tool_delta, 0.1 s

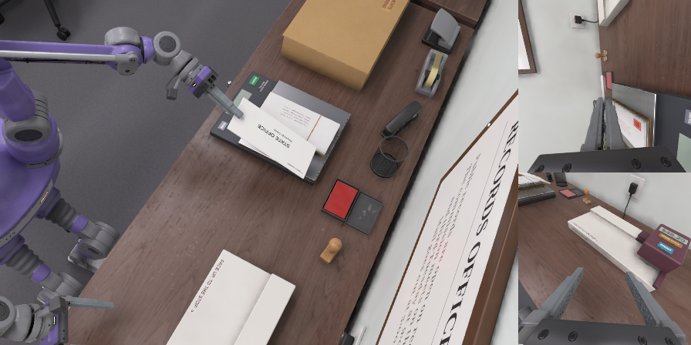R -208 1141 243, 76 64 11, 18 -5 -98, 80. L 49 1095 768, 77 39 -50, -36 92 16, 3. Camera 1274, 8 87 48, 100 -10 0

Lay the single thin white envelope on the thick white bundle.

R500500500 L445498504504503501498
